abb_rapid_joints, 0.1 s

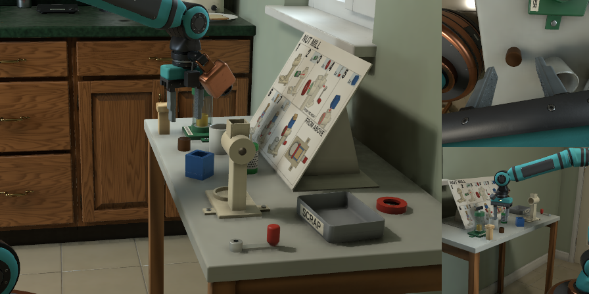R joints -46 -3 114 0 70 105, 434 392 84, 0 0 -100, 85 52 0, 56. Camera 623 -1289 541, -6 95 -30, 100 7 3
MoveAbsJ [-46.4,-3.5,113.7,0.1,69.7,105.1], vmax, fine, tool0;
g_MoveTo 56.1;

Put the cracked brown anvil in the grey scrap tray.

MoveAbsJ [-46.0,-3.1,116.8,0.1,66.3,100.1], vmax, fine, tool0;
